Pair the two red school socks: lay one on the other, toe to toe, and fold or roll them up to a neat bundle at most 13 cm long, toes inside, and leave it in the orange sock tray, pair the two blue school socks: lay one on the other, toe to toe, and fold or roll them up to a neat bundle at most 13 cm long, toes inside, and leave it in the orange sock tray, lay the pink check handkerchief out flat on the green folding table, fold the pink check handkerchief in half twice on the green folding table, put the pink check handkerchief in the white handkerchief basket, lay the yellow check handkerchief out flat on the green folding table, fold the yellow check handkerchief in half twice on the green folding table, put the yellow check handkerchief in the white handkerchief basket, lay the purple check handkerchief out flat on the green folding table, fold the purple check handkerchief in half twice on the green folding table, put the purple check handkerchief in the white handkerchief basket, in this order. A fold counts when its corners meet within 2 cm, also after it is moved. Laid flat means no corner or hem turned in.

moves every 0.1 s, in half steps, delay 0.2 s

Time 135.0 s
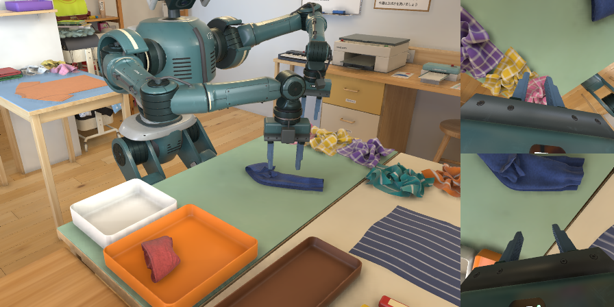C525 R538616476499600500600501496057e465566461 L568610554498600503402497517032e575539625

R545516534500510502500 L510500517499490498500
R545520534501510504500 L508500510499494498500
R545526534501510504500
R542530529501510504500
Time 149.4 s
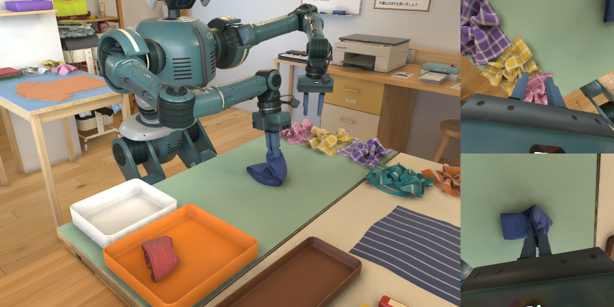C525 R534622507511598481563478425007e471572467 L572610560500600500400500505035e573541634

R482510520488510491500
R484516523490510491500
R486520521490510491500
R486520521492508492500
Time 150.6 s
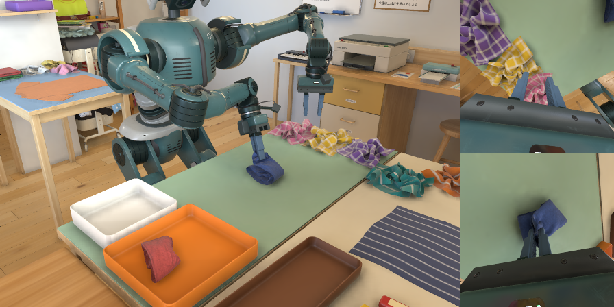C525 R525630517522590461543455421007e477574473 L572610560500600500400500505035e573541634

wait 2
R497500503498500500500
R492502506499502498500
R491504510
R489506512500502498500e507492506
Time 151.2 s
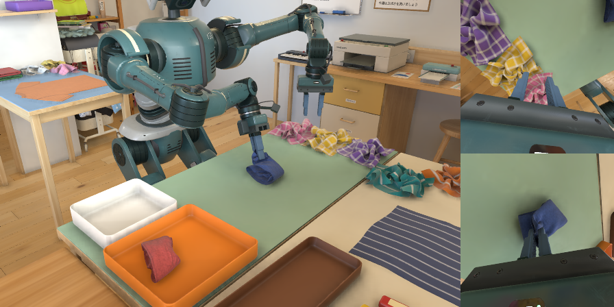C525 R525630518522589461543455422007e478574473 L572610560500600500400500505035e573541634

R488508514499504498500e511486507
R489508512499504498500e512486509
R491510512
R493510511
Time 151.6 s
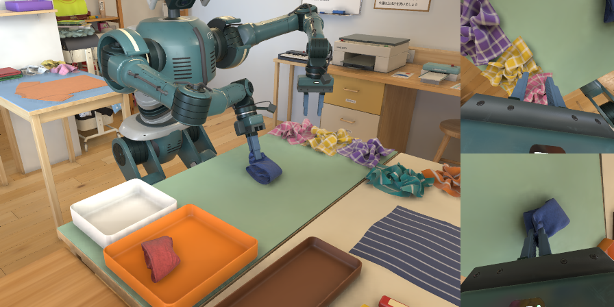C525 R523632520523589460540454421007e479573474 L572610560500600500400500505035e573541634

R493514511
R493514511
R494512509
R497510505
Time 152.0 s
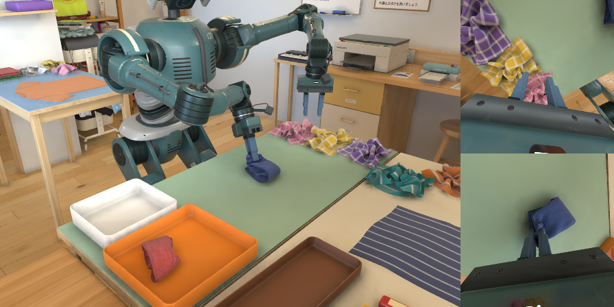C525 R521634522523589460539454421007e480574476 L572610560500600500400500505035e573541634

hold
hold
R500500500
hold
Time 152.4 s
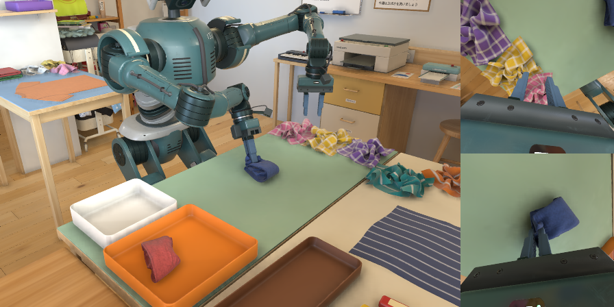C525 R520636524523589460539454421007e481575477 L572610560500600500400500505035e573541634

hold
R498500501502500500500
R497502505505500503500
R496502509509500506500
R493502511511502507500
R493502511513502505500
R493502511513500505500
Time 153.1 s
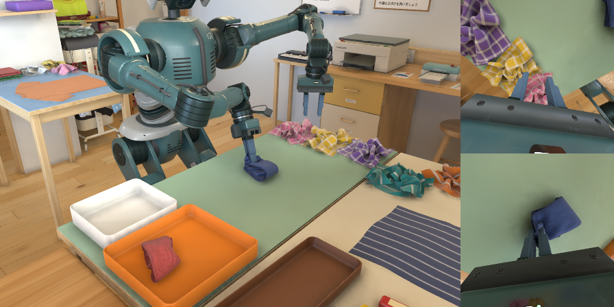C525 R520636525521590463541457419007e480576476 L572610560500600500400500505035e573541634

R493502511511500507500
R493502511511500507500
R494502507509500504500
R495502505507500504521
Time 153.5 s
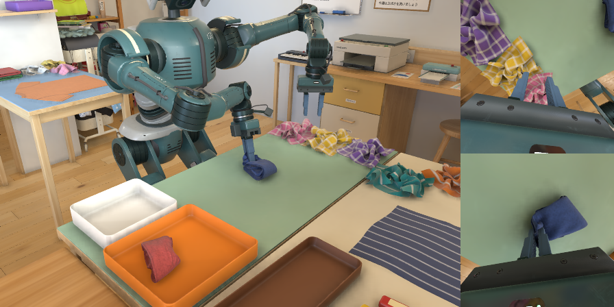C525 R518636527516594471542467416007e479577475 L572610560500600500400500505035e573541634

R497502503505500503500
hold
hold
hold
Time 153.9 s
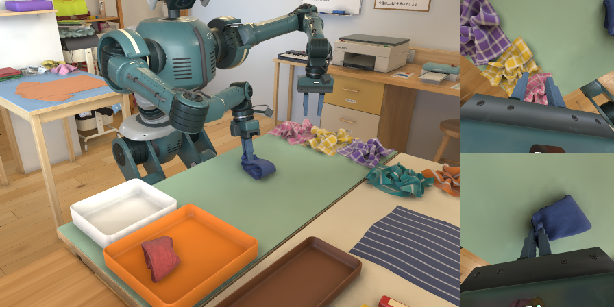C525 R517637528513596476543473414007e477578474 L572610560500600500400500505035e573541634

hold
hold
hold
hold
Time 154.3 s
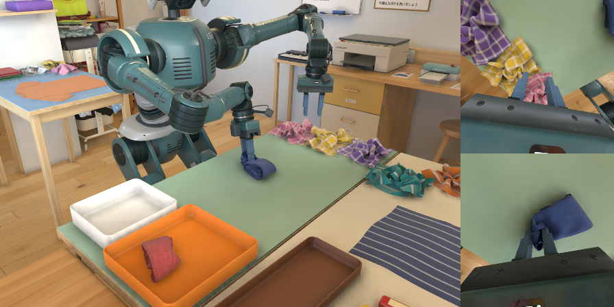C525 R517637528513596477543473414020e477578474 L572610560500600500400500505035e573541634

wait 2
R499494504
R497488505501498502503
R496482507503496503500
R497478505505496503500
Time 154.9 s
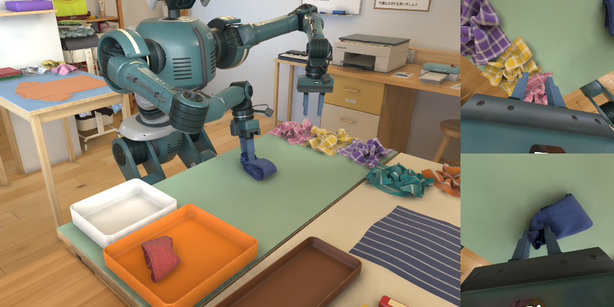C525 R517636529513596477543473414028e477578474 L572610560500600500400500505035e573541634

R496474507505496503500
R496472507507496504503
R497472505507494506500
R496474501507492506505
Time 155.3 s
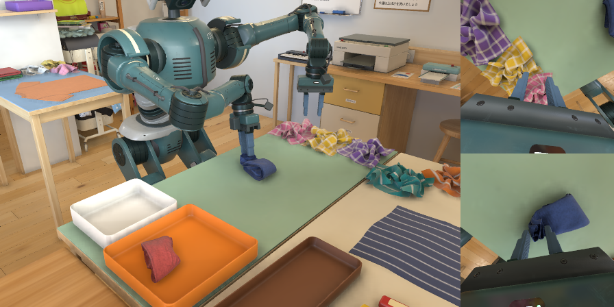C525 R516631530511598481547478414034e477576473 L572610560500600500400500505035e573541634

R498476500507486506500
R501476496507478506505
R504478493507472506500
R504478491506472508506
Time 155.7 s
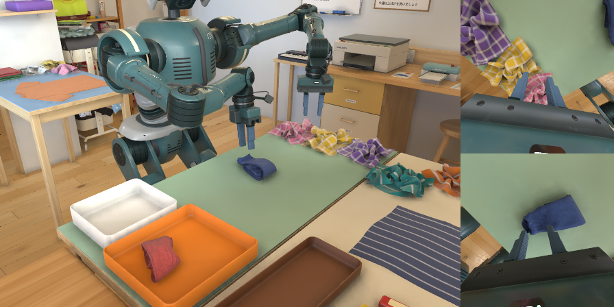C525 R515626531508599486553484417039e476574471 L572610560500600500400500505035e573541634

R505480489506472508500
R504482484507472506505
R504484483509470506500
R506486483509470506505
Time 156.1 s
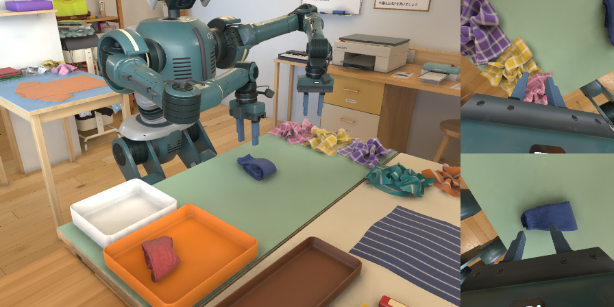C525 R516621528505600493572492431054e474570469 L572610560500600500400500505035e573541634

R507490487507472506500
R507492489507472506504
R507496489507472504500
R507500489510474501504
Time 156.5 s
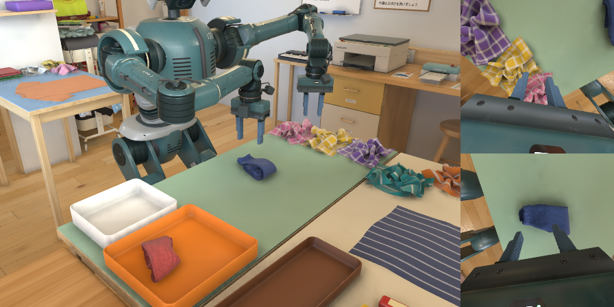C525 R517618525501600499586499448064e471569466 L572610560500600500400500505035e573541634

R504502491510474501500
R504500491510472501504
R506500493511474499500
R506500493511474499504
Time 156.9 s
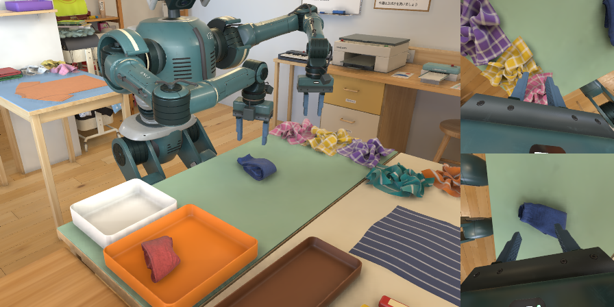C525 R519618523499600506594503467072e469570464 L572610560500600500400500505035e573541634

R506500491510474501500
R506500491510474501503
R506502493510474501500
R506502493511474499504
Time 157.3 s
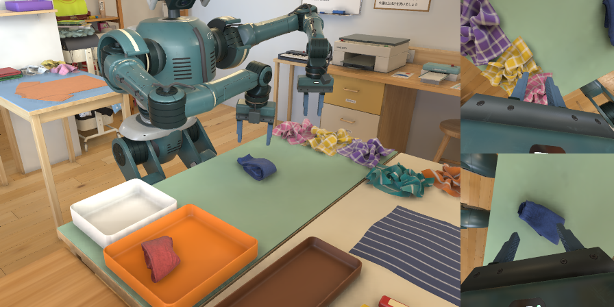C525 R520618521497599514599505487079e467571463 L572610560500600500400500505035e573541634

R506502493513474499500
R506502491510474501504
R506500493510472501500
R508500494511472499504
